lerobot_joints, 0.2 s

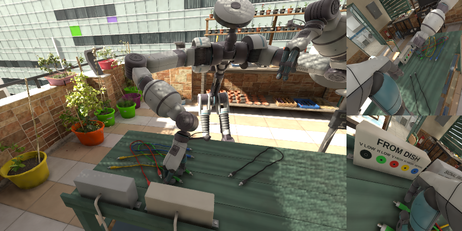R joints 117 60 -116 99 -131 69 -80, 759 -446 7, -2 1 -100, 70 -71 -2, 13, tips 24 35 133, 26 81 135, 8 54 93. L joints 101 42 -44 121 87 -92 18, 588 73 392, 0 1 -100, -58 82 1, 119, tips 22 14 152, 30 -130 154, 6 -130 154. Torso joints 466. Base. Camera 1233 -474 568, -88 6 -47, 9 100 -4
{"right_j1.pos": 117.4, "right_j2.pos": 60.1, "right_j3.pos": -115.9, "right_j4.pos": 99.4, "right_j5.pos": -131.3, "right_j6.pos": 68.8, "right_j7.pos": -80.0, "right_grip.pos": 11, "right_thumb_x.pos": 24.5, "right_thumb_y.pos": 34.5, "right_thumb_z.pos": 133.3, "right_index_x.pos": 26.0, "right_index_y.pos": 81.4, "right_index_z.pos": 135.0, "right_middle_x.pos": 8.4, "right_middle_y.pos": 54.4, "right_middle_z.pos": 93.0, "left_j1.pos": 100.9, "left_j2.pos": 42.1, "left_j3.pos": -44.2, "left_j4.pos": 120.7, "left_j5.pos": 87.2, "left_j6.pos": -92.2, "left_j7.pos": 18.3, "left_grip.pos": 100, "left_thumb_x.pos": 21.5, "left_thumb_y.pos": 13.6, "left_thumb_z.pos": 151.9, "left_index_x.pos": 29.9, "left_index_y.pos": -129.6, "left_index_z.pos": 153.6, "left_middle_x.pos": 5.8, "left_middle_y.pos": -130.1, "left_middle_z.pos": 154.5, "t1.pos": 466.4, "forward.pos": 0.0, "left.pos": 0.0, "turn_left.pos": 0.0}

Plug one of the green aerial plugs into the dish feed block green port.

{"right_j1.pos": 116.8, "right_j2.pos": 59.9, "right_j3.pos": -115.9, "right_j4.pos": 99.1, "right_j5.pos": -131.6, "right_j6.pos": 68.5, "right_j7.pos": -79.7, "right_grip.pos": 11, "right_thumb_x.pos": 24.3, "right_thumb_y.pos": 34.7, "right_thumb_z.pos": 132.6, "right_index_x.pos": 25.9, "right_index_y.pos": 81.5, "right_index_z.pos": 135.1, "right_middle_x.pos": 8.4, "right_middle_y.pos": 54.4, "right_middle_z.pos": 93.1, "left_j1.pos": 100.8, "left_j2.pos": 42.1, "left_j3.pos": -44.2, "left_j4.pos": 120.7, "left_j5.pos": 87.2, "left_j6.pos": -92.2, "left_j7.pos": 18.3, "left_grip.pos": 100, "left_thumb_x.pos": 21.5, "left_thumb_y.pos": 13.6, "left_thumb_z.pos": 151.9, "left_index_x.pos": 29.9, "left_index_y.pos": -129.6, "left_index_z.pos": 153.6, "left_middle_x.pos": 5.8, "left_middle_y.pos": -130.1, "left_middle_z.pos": 154.5, "t1.pos": 466.4, "forward.pos": 0.0, "left.pos": -0.1, "turn_left.pos": 0.0}
